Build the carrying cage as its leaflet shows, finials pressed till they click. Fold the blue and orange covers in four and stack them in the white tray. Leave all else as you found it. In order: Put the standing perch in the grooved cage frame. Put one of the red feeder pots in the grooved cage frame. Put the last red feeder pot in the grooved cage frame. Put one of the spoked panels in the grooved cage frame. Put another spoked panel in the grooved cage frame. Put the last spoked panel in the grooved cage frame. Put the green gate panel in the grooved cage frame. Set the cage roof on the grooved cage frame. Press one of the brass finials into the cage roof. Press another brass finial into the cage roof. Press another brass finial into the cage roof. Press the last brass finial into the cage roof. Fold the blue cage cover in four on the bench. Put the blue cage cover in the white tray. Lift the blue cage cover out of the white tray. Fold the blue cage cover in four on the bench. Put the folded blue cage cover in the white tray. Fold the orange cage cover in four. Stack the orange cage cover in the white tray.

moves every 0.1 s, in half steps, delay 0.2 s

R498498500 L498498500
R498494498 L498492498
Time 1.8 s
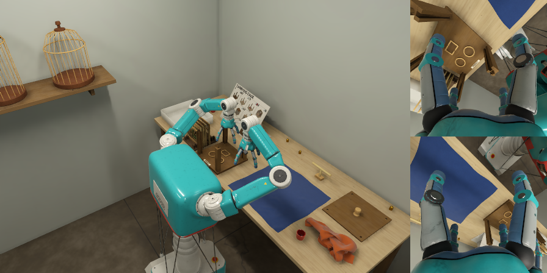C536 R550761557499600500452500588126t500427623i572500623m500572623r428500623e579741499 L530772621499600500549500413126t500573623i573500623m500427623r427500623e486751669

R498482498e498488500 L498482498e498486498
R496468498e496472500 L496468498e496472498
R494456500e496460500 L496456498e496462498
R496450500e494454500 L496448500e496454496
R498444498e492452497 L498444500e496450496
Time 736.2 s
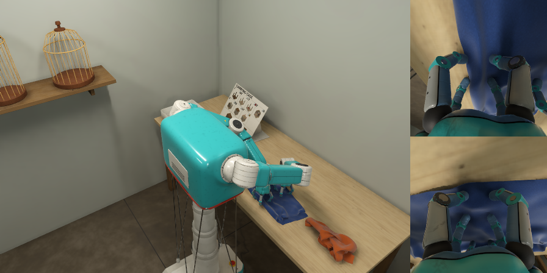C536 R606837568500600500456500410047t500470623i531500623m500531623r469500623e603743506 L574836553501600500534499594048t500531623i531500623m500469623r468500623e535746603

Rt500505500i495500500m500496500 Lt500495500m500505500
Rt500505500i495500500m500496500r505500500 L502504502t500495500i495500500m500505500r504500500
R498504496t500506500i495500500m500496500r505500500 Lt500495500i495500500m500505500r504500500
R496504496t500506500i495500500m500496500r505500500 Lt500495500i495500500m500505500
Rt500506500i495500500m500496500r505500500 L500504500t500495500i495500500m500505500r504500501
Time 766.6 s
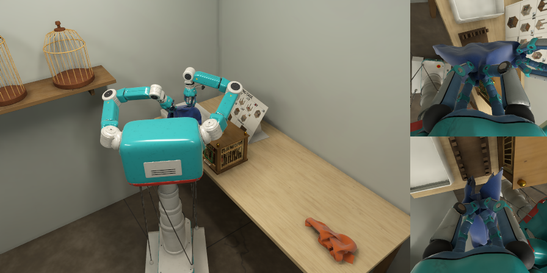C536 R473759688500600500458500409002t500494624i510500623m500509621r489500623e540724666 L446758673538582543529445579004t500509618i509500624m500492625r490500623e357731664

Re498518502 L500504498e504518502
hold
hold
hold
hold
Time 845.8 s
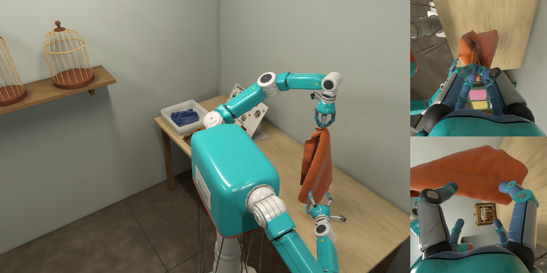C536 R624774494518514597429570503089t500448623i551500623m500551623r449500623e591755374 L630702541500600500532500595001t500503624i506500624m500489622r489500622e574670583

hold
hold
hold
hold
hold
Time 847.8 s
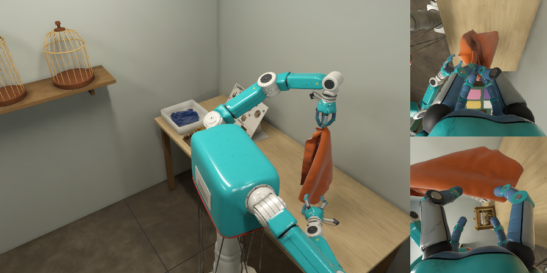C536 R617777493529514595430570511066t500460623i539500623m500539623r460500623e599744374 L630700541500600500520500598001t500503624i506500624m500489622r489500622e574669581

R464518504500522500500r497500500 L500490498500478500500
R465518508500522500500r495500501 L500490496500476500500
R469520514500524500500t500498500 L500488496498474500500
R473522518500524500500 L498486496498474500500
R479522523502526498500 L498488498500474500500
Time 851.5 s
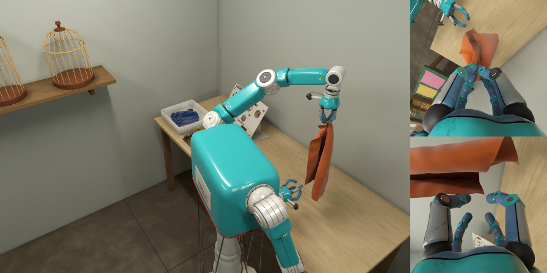C536 R612785530583503556459571557047t500469623i529500623m500530623r470500623e580790429 L631694539500600500456500590001t500504624i506500624m500489622r489500621e571662574

R529492522502504498500i502500500
R531492522
R535492522500502498500e525490524
R535494520500502498500
R535494520502502498500
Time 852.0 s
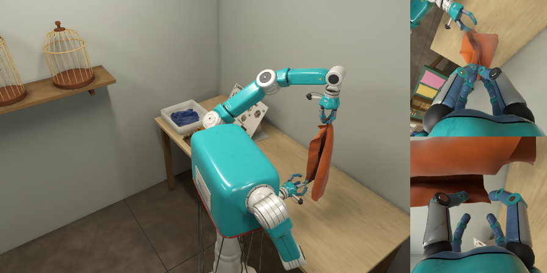C536 R620784536584501554461571559049t500469623i532500623m500531623r469500623e584788435 L631694539500600500456500590001t500504624i506500624m500489622r489500621e571662574

R521494511
R506496502
hold
hold
hold
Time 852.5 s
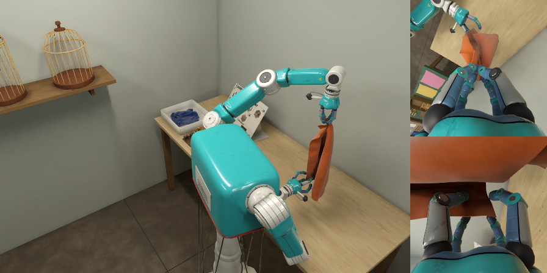C536 R625784539585500553462571560049t500469623i532500623m500531623r469500623e586787438 L631694539500600500456500590001t500504624i506500624m500489622r489500621e571662574

hold
R498498500
hold
Rt500502500i498500500m500498500r502500500
Rt500505500i495500500m500495500r505500500
R500494498t500506500i495500500m500495500r505500500
Rt500505500i495500500m500495500r505500500
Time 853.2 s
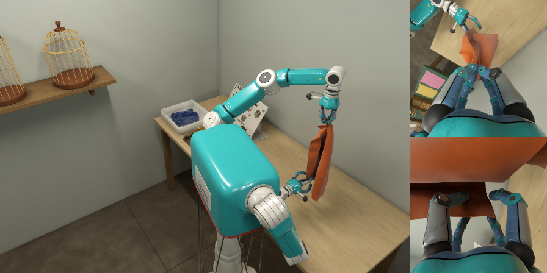C536 R625784539585500553462571560047t500470623i531500623m500531623r469500623e586787438 L631694539500600500456500590001t500504624i506500624m500489622r489500621e571662574

R500494498t500506500i495500500m500494500r505500500
R500494498t500505500i495500500m500495500r505500500
R500492496t500505500i495500500m500494500r505500500
Rt500505500i495500500m500494500r506500500
Rt500505500i494500500m500494500r506500500
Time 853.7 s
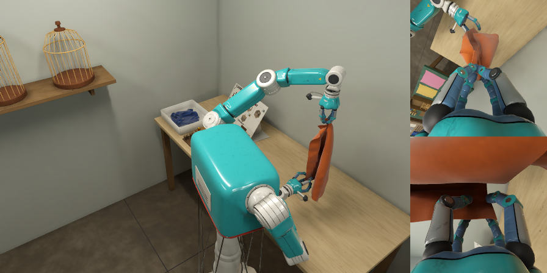C536 R625783538585500553462571560031t500478623i524500623m500523623r477500623e587787438 L631694539500600500456500590001t500504624i506500624m500489622r489500621e571662574

Rt500505500i494500500m500494500r506500500
Rt500505500i494500500m500494500r506500500
Rt500505500i494500500m500494500r506500500
Rt500505500i494500500m500494500r506500500
Rt500506500i494500500m500494500r506500500
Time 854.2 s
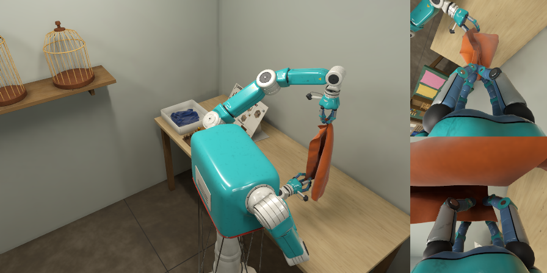C536 R625783538585500553462571560015t500486623i516500624m500515624r485500624e587787438 L631694539500600500456500590001t500504624i506500624m500489622r489500621e571662574

Rt500506499i494500499m500494499r506500499
Rt500506499i494500499m500493499r507500499
Rt500506499i494500499m500493499r507500499
Rt500501499i493500499m500492500r508500499
Ri492500499m500497498r503500498
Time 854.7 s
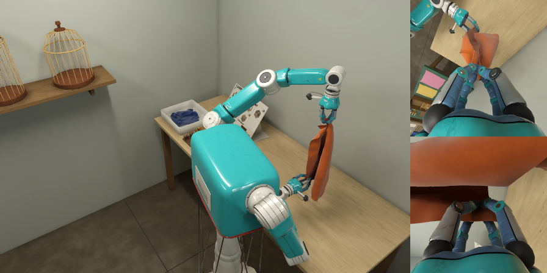C536 R625783538585500553462571560005t500491624i510500624m500509625r490500625e587787438 L631694539500600500456500590001t500504624i506500624m500489622r489500621e571662574

Ri490500500
Rt500504498i488500499m500494496r506500497
Rt500512494i481500488m500479489r520500490
Rt500520488i471500475m500468479r530500480
Rt500524483i465500466m500463471r536500471
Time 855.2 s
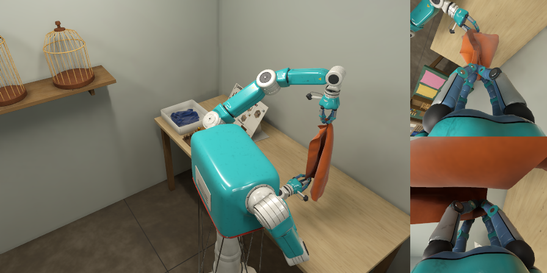C536 R625783538585500553462571560005t500491624i508500628m500509625r491500625e587787438 L631694539500600500456500590001t500504624i506500624m500489622r489500621e571662574

Ri466500468r535500471
Ri466500469
Ri466500470
hold
hold
hold
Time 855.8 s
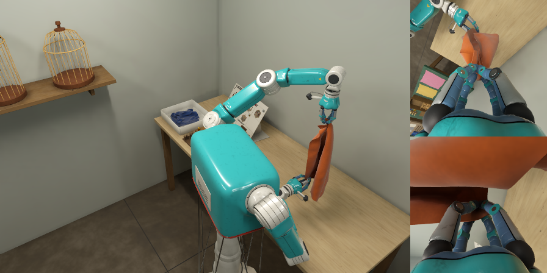C536 R625783538585500553462571560001t500491624i507500625m500506624r493500625e587787438 L631694539500600500456500590001t500504624i506500624m500489622r489500621e571662574

hold
hold
hold
hold
hold
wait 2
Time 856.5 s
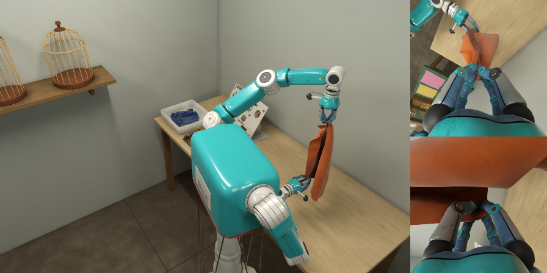C536 R625783538585500553462571560001t500491624i507500625m500506624r493500625e587787438 L631694539500600500456500590001t500504624i506500624m500489622r489500621e571662574

R498494500 L498494500
R498484500e482494501 L498482500e500488500
R498468500e470482500 L498466498e502472500
R498454500e466472500 L498452498e500460500
R498444500e470468502 L498444500e500456494
R498446500e476466502 L498446500e500458496
R498452500e480464501 L498452498e500458498
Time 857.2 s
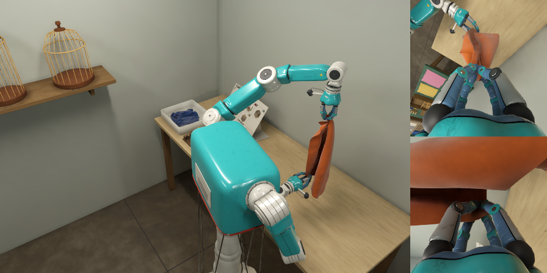C536 R625775538585500553462571560001t500491624i507500625m500506624r493500625e580781438 L631686539500600500456500590001t500504624i506500624m500489622r489500621e571654573

R498454500e482464501 L498456500e500458500
R498456500e482464501 L498456500e500460502
R498458498e482464501 L498456500e502460502
R498460498e480464501 L498458500e502460504
R498466500e478464503 L498466500e501462508
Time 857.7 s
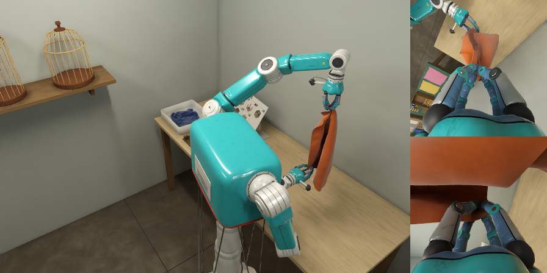C536 R625763538585500553462571560001t500491624i507500625m500506624r493500625e575772438 L631674539500600500456500590001t500504624i506500624m500489622r489500621e571643573

R498480500e478476503 L498480500e501476510
Re484492501
hold
hold
hold
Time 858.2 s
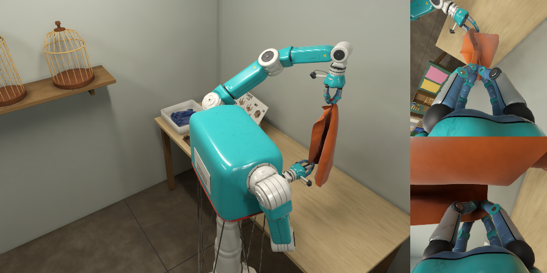C536 R625758538585500553463571560001t500491624i507500625m500506624r493500625e571767438 L631669539500600500456500590001t500504624i506500624m500489622r489500621e571638574

hold
R498496498 L496496504
R500496494498498502500 L496498508500502500500
R501496488496494504500 L493500518498506498500
R501494482494492506500 L490500525498510498500
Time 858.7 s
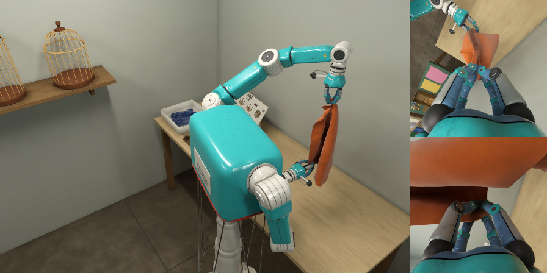C536 R625758538585500553462571560001t500491624i507500625m500506624r493500625e571767438 L631669539500600500456500590001t500504624i506500624m500489622r489500621e571638575

R503490478494490508500 L486502537498514498500
R506486472491488509500 L481504543496516498500
R506482466489484511500 L479508551496518498500
R506478464487480515500 L478512557496522498500
R508472462487480517500 L478516561496524498500
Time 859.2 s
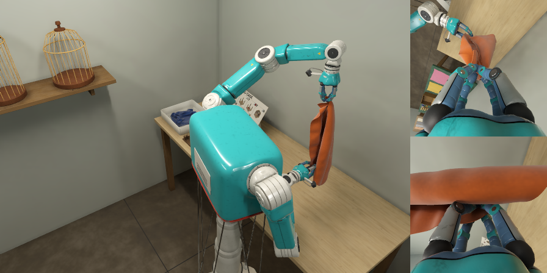C536 R626756532579510560452571551001t500491624i507500625m500506624r493500625e577766428 L628670548502600497467503594001t500504624i506500624m500489622r489500621e567638588

R510468463485478517500 L476520561494526498500
R512466467483478517500 L474522556494528496500
R512462471481478517500 L475524551494526496500
R512456473479476515500 L475528549494526494500
R512450473475474514500 L475534547493526492500
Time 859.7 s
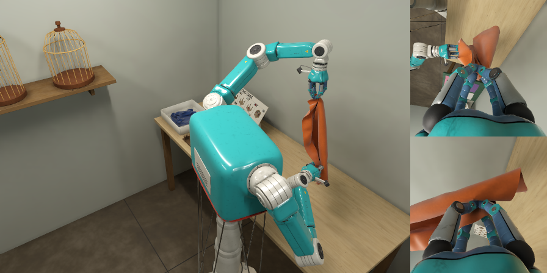C536 R629749523563530571434568530001t500491624i507500625m500506624r493500625e597754415 L622676564504600492491508599001t500504624i506500624m500489622r489500621e559643606

R512442473473474514500 L475542547491524489500
R512434475473476512500 L475546547491524489500
R511428477473476512500 L475550545491524489500
R511424477473476514500 L477554541491526489500
R511424481473476514500e548398499 L480554537493526490500
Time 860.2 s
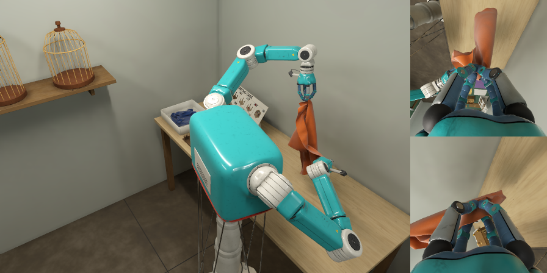C536 R633735516542553574423563499001t500491624i507500625m500506624r493500624e619728409 L616688576509598483515516598001t500504624i506500624m500489622r489500621e548652623

R509422485473474514500 L484554531493524490500
R505422488473474514500 L487554523491524489500
R503426492473476514500 L489552515491526489500
R500430498473480510500 L494548508495526484500
R500430502474482506500 L496544502497528480500
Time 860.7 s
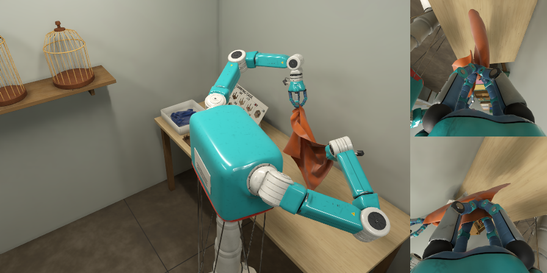C536 R635716512518574565420550466001t500491624i507500625m500506625r493500624e630702411 L612703584514595472538521590001t500503624i506500624m500489622r489500621e539662632

R498432504474484502500 L494544498497528478500
R498432506474486502500 L494544494498528476500
R495434510474488500500 L495544490500528474500
R497434512472488500500 L497542488500530474500
R497436514472486500500 L495542484498530474500
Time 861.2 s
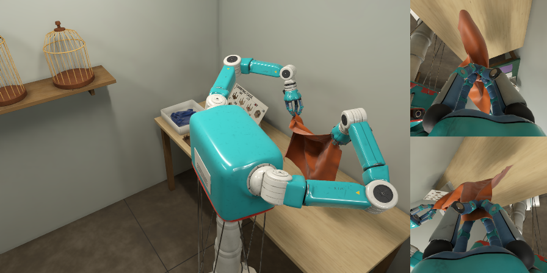C536 R636699512506588547425535444001t500491624i507500625m500506625r493500624e634683425 L612716584523590464564513576001t500503624i506500624m500489622r489500621e533670636

R495436518474486500500e488418557 L495542480498528476500
R493436520474488500500e479402551 L498542474500528476500e494522506
R493432520474488500500e469400552 L498542470500528474500
R493436522476488500500e462408556 L498540468500528476500
R492442526478488499500e458420557 L500536466499526478500
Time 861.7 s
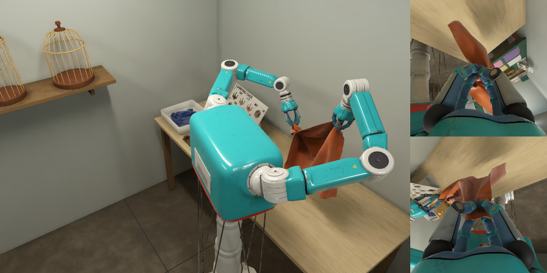C536 R635683516502597523433518428001t500492624i507500625m500506625r493500624e629660441 L612728578533583456583497556001t500503624i506500624m500489622r489500621e530677638

R492450524480490499500e458434557 L504530468499522480500
R493458520484492499500e461450552 L504526470499520484500
R493464516486494499500e465464546 L502520472499516486500
R493472514490494499500e471474540 L501514478499512490500
R495480510494496500500e478482527 L499508486500508494500
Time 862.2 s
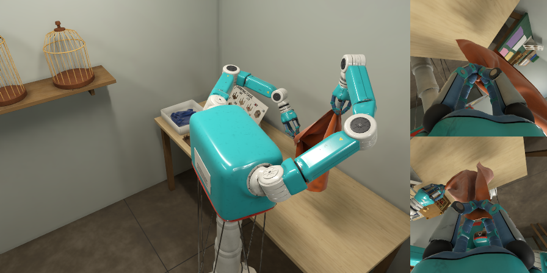C536 R634670522500600505440504420001t500492624i507500625m500506625r493500625e619644455 L613737570537576447591481537001t500503624i506500624m500489622r489500621e533684638

R496486506496498500500e483486515 L501504490500504496500
hold
hold
hold
hold
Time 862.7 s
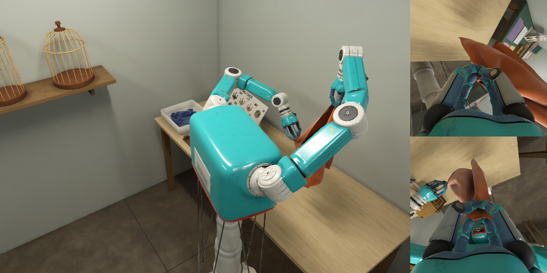C536 R633667524500600500442500419001t500492624i507500625m500506625r493500625e615641459 L613739567538574445592477533001t500503624i506500624m500489622r489500621e534686638

hold
hold
hold
hold
hold
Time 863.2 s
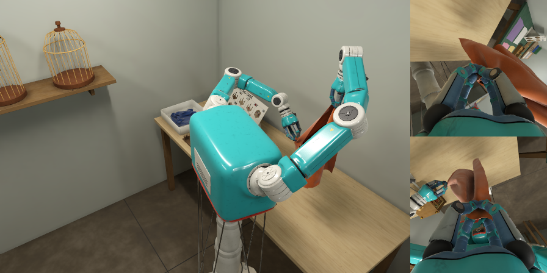C536 R633667524501600500442501419001t500492624i507500625m500506625r493500625e615641459 L613739567538574445592477533001t500503624i506500624m500489622r489500621e534686638

hold
hold
hold
hold
hold
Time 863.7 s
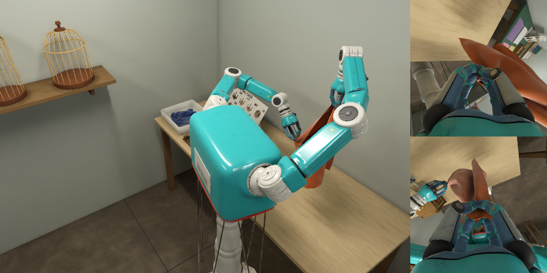C536 R633667524501600500442501419001t500492624i507500625m500506625r493500625e615641459 L613739567538574445592477533001t500503624i506500624m500489622r489500621e534686638

hold
Lt500483487i473500478m500523484r521500485
Lt500505497i498500493m500502496r501500496
Lt500530500i524500499m500477501r477500501
Lt500537501i529500499m500469501r470500502
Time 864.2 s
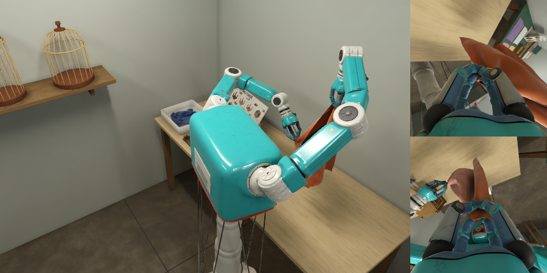C536 R633667524501600500442501419001t500492624i507500625m500506625r493500625e615641459 L613739567538574445592477533002t500504623i507500624m500489622r488500621e534686638

Lt500531501i536500501m500468502r470500503
Li522500500m500483500r483500501
Li511500500m500494500r494500500
hold
hold
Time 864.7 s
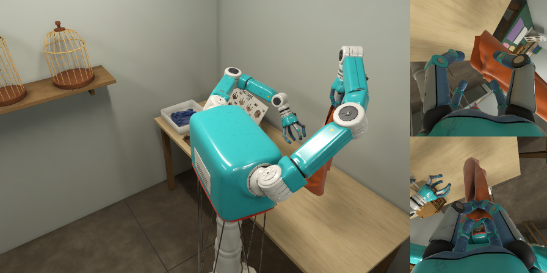C536 R633667524501600500442501419001t500492624i507500625m500506625r493500625e615641459 L613739567538574445592477533070t500541623i541500623m500458623r458500623e534686638

hold
hold
hold
hold
hold
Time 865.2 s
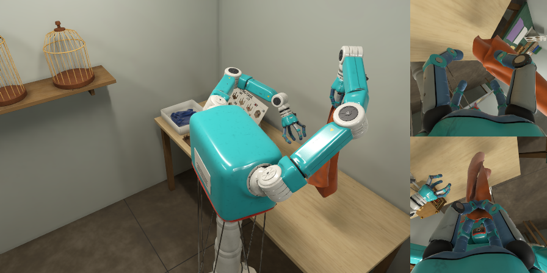C536 R633667524501600500442501419001t500492624i507500625m500506625r493500625e615641459 L613739567538574445592477533070t500542623i542500623m500458623r458500623e534686638

hold
hold
L490504503497498490500
L482512505493496480500
L476516506491496477500
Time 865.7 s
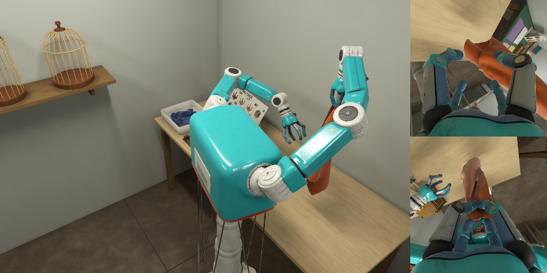C536 R634667524500600500442501419001t500492624i507500625m500506625r493500625e615641459 L613739567540573445591475533070t500542623i542500623m500458623r458500623e532686638

L478514503491496477500
L480514499491496477500
L480516497491496477500
L480516497489494477500
L480516493489494477500
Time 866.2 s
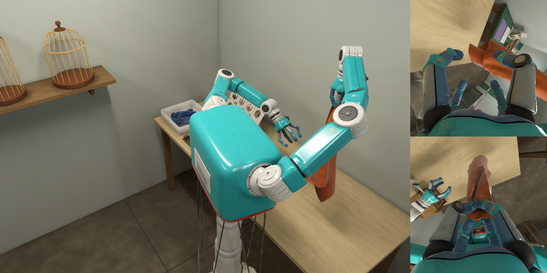C536 R634667524500600500442501419001t500492624i507500625m500506625r493500625e615641459 L608744568557558442582460540070t500542623i542500623m500458623r458500623e522691641

L481518491494494476500
L481518487496494476500
L481518485498492476500
L483518483498490476500
L483520479497490478500
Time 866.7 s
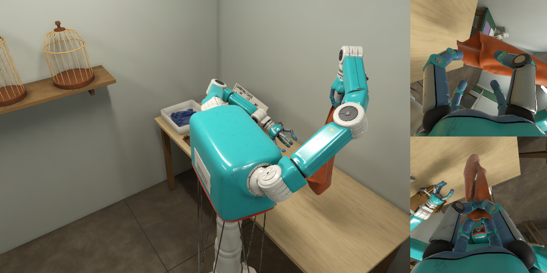C536 R633667524500600500442500419001t500492624i507500625m500506625r493500625e615641459 L604748565571540442570446547070t500542623i542500623m500458623r458500623e510710640

L486520475497490478500e443612448
L486520471500490476500e442614434
L486522469500490476500e443606424
L486520465497490478500e445596414
L488518465497490480500e451580415
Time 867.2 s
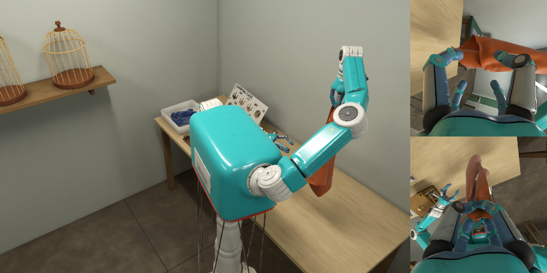C536 R633667524500600500442500419001t500492624i507500625m500506625r493500625e615641459 L601754558583523449552434554070t500542623i542500623m500458623r458500623e495738625

L491512477499494486500
hold
hold
hold
hold
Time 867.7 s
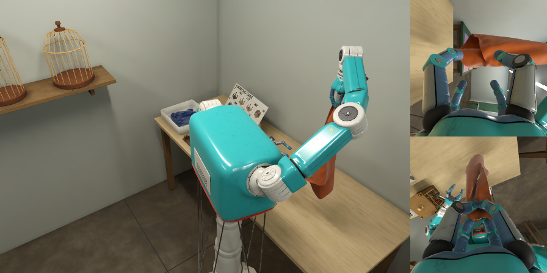C536 R633666524501600500442501419001t500492624i507500625m500506625r493500625e615641459 L599756554587514453542430557070t500542623i542500623m500458623r458500623e488749614

hold
hold
hold
hold
hold
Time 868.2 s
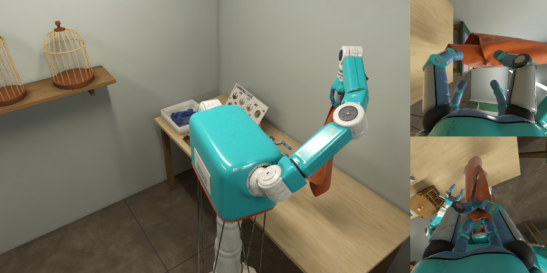C536 R633667524501600500442501419001t500492624i507500625m500506625r493500625e615641459 L599756554587514453542430557070t500542623i542500623m500458623r458500623e488749614

hold
hold
hold
hold
hold
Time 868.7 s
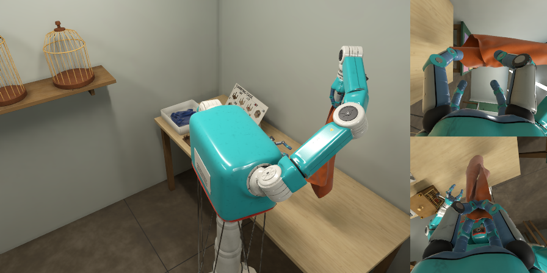C536 R633667524501600500442501419001t500492624i507500625m500506625r493500625e615641459 L599756554587514453542430557070t500542623i542500623m500458623r458500623e488749614

hold
hold
hold
hold
hold
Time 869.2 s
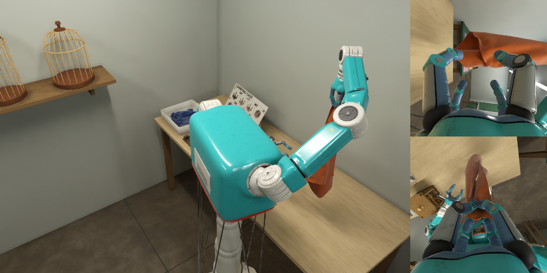C536 R633666524501600500442501419001t500492624i507500625m500506625r493500625e615641459 L599756554587514453542430557070t500542623i542500623m500458623r458500623e488749614

hold
hold
hold
hold
hold
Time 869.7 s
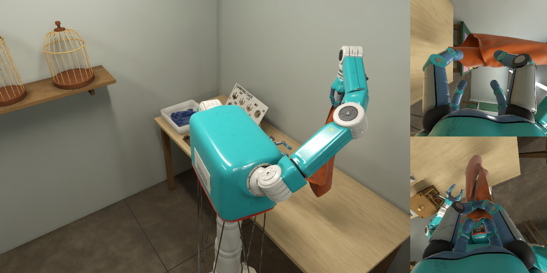C536 R633667524501600500442501419001t500492624i507500625m500506625r493500625e615641459 L599756554587514453542430557070t500542623i542500623m500458623r458500623e488749614

hold
hold
hold
hold
hold
hold
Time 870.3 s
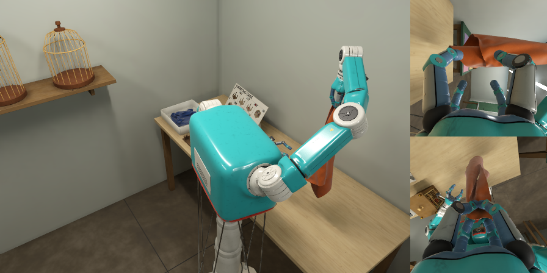C536 R633667524501600500442501419001t500492624i507500625m500506625r493500625e615641459 L599756554587514453542430557070t500542623i542500623m500458623r458500623e488749614

hold
hold
hold
hold
hold
hold
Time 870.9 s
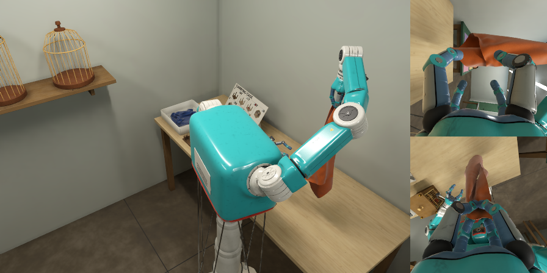C536 R633667524501600500442501419001t500492624i507500625m500506625r493500625e615641459 L599756554587514453542430557070t500542623i542500623m500458623r458500623e488749614

hold
hold
hold
hold
hold
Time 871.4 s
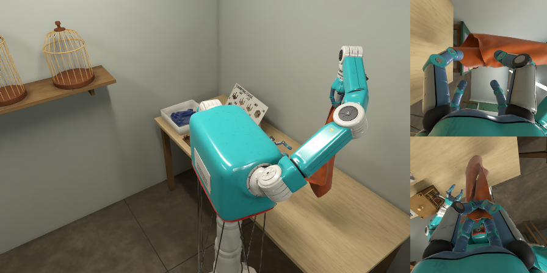C536 R633667524501600500442501419001t500492624i507500625m500506625r493500625e615641459 L599756554587514453542430557070t500542623i542500623m500458623r458500623e488749614

Lt500495500i495500500m500505500r505500500
R498496500500502500500 L500498500502500498500
R498496500500504500500 L500498498504500498500t500495500i495500500m500505500r505500500e497508490
R498498500500508500500 L500496498506500496500t500496500i495500500m500505500r505500500
R498498498500510500500 L498496498506500496500t500494498i491500498m500509498r509500498
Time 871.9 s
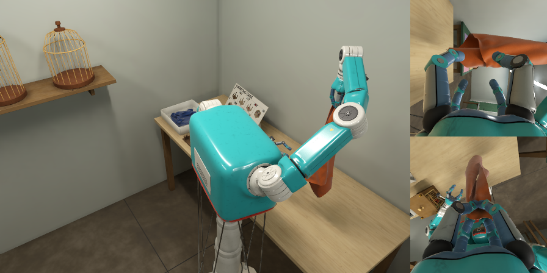C536 R633666524500600500441500420001t500492624i507500625m500506625r493500625e615641459 L599756554587514453542429556062t500537623i538500623m500462623r462500623e488750613

R500498498500512500500 L500496500508500495500t500498500i497500500m500502500r503500500
R500496500500516500500 L500496500512500493500t500493499i491500498m500509498r509500498e497508490
R498496500500518500500 L502496498514500493500t500501501i502500501m500498501r498500501
R498496500500520500500 L502496498514500493500
R498498500500524500500e494490498 L502494498517500491500e497510484
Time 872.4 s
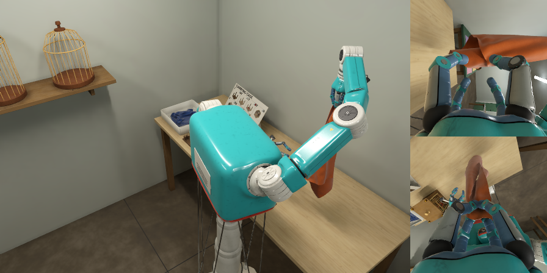C536 R634666524500600500431500428001t500492624i507500625m500506625r493500625e615641459 L600756554588514454538422549047t500531623i530500622m500470622r470500622e488751611

R498498500500526500500e490484495 L502496498519500489500
R498496498500528500500 L502496498523500487500e495514480
R500496498500532500500 L502496496525500488500
R500496500500536500500 L504494496525500486500e499514480
R500498500500536500500 L506494498525500486500e499512480
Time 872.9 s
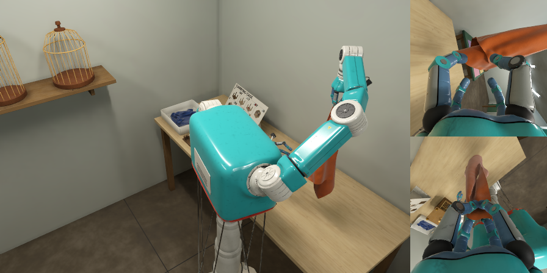C536 R634666524500600500415500447001t500492624i507500625m500506625r493500625e613638459 L601755553589513457529410533054t500534623i534500623m500466623r466500623e487754607

R498498500500536500500 L506494498527500486500e499512480
R498498498502538500500i467500471 L506494496529502486500e501512482
R498496498502538500500 L506494496529502486500
R500496500500538500500 L506494496527500484500e501512482
R500498500500538502500 L506494498527500484500e499512480
